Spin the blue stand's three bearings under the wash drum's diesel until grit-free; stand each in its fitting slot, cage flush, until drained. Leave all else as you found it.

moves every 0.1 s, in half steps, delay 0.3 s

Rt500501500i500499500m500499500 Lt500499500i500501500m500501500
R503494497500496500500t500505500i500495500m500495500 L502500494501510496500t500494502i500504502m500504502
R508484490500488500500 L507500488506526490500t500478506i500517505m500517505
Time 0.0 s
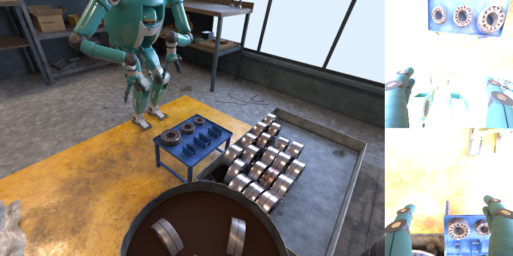C537 R416659540500600500565500576126t500425646i512574647m488574647e345582547 L471635579500600499436500423126t500575645i512426647m488426647e492594649

R512474485500480500500t500504500i500496500m500496500 L512498479510542485500t500492503i500507502m500507502
R516468480500474500500t500504500i500496500m500496500 L517498472512554479500t500477504i500518504m500518504
R519464479500470500500i500496500m500496500 L519498469513562477500t500503499i500497499m500497499
R519462479500468500500t500503500i500496500m500496500 L519498469515564478500t500486501i500510502m500510502e516456446
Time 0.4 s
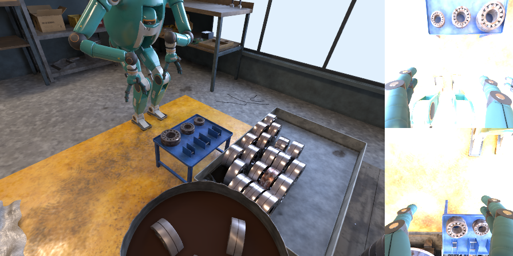C537 R418655537500600500556500583121t500430646i512568647m488568647e346580544 L473635576510599504420510441108t500561650i512437650m488437650e494590644

R518460477500470500500t500503500i500496500m500496500 L518498470516564476500t500517495i500488496m500488496e513456449
R518462477500470500500i500496500m500496500 L518498470514562475500i500490496m500490496e508460458
R519462477500470500500t500503499 L518498470513562477500t500517495e506464464
R519462479500470500500t500503499i500497499m500497499 L520498471515564478500e505466470
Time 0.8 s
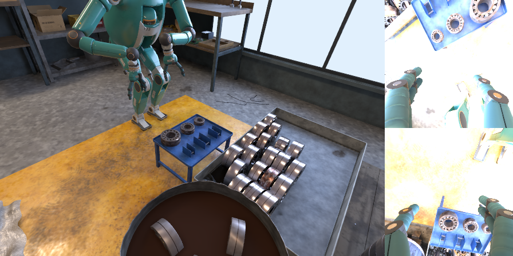C537 R422648533500600500538500593113t500434646i512563647m488563647e349575537 L477635570528596506406528481097t500555650i512441651m488441651e497581632

R519462479500470500500t500503500i500497500m500497500 L520498471515564478500e506468474
R519462479500470500500t500503500i500496500m500496500 L520498471513562477500e509470478
R519462477500470500500t500504500i500495500m500495500 L517500472513562477500e512472481
R518462477500470500500t500504500 L519500473515564478500
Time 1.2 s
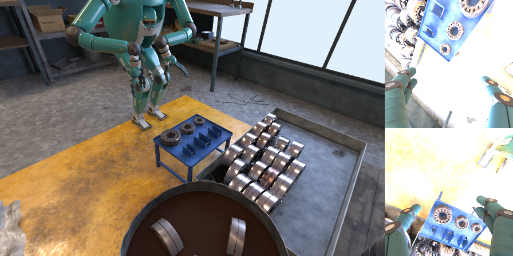C537 R426640528500600500515500599104t500438645i512559647m488559647e352569530 L482634563546589498415544529125t500571646i512430647m488430647e498573625

R517464479500470500500t500503500i500496500m500496500 L521500474515564478500
R519464479500470500500t500503500i500495500m500495500 L521498474513562477500
R519462477500470500500t500503500i500495500m500495500 L519498473513562477500e521468491
R519462477500470500500t500504500i500495500m500495500 L520500471516564476500e523464492
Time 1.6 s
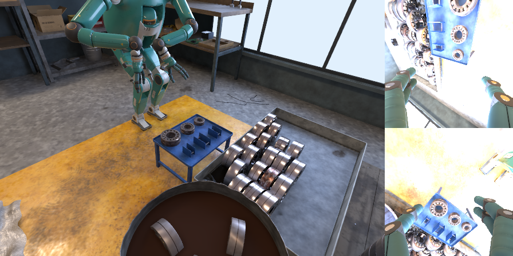C537 R430631523500600500492500600096t500442645i512555647m488555647e356564525 L486634557556581482448551568126t500572645i512430647m488430647e501568622

R519462477500470500500t500504500i500495500m500495500 L522500472516564476500e526466495
R517462479500470500500t500504500i500495500m500495500 L521498474515562478500e529466498
R517462479500470500500t500504500i500495500m500495500 L523498473515562478500e530462499
R519462477500470500500t500504500i500495500m500495500 L522498472515564478500e530460499
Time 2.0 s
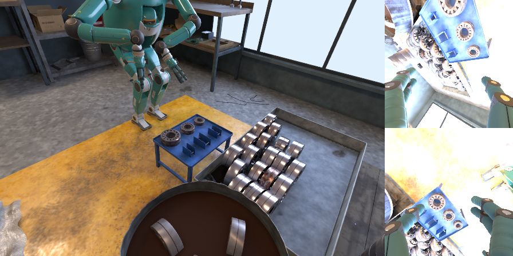C537 R435622518500600500467500594085t500446645i512548647m488548647e360559520 L491633550557572461503546589126t500572645i512430647m488430647e506560620

R519462477500470500500t500504500i500495500m500495500 L522498472515564478500e530460501
R519462477500470500500t500504500i500495500m500495500 L523498473515562478500e526458499
R517462479500470500500t500504500i500495500m500495500 L524498471515562478500e522456498
R517462479500472500500t500504500i500495500m500495500 L524496471515564478500e522454500
